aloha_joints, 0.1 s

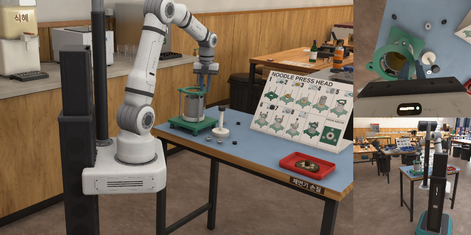R joints -48 14 105 0 62 -25, 379 354 196, 0 0 -100, 96 -29 0, 17. Torso joints 392. Base. Camera 49 -1415 656, 11 94 -32, 99 -11 3
[-0.836, 0.239, 1.824, 0.003, 1.076, -0.440, 0.16, 0.392, 0.000, 0.000, 0.000]

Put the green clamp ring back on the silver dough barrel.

[-0.833, 0.250, 1.839, 0.009, 1.053, -0.445, 0.00, 0.392, 0.000, 0.000, 0.000]
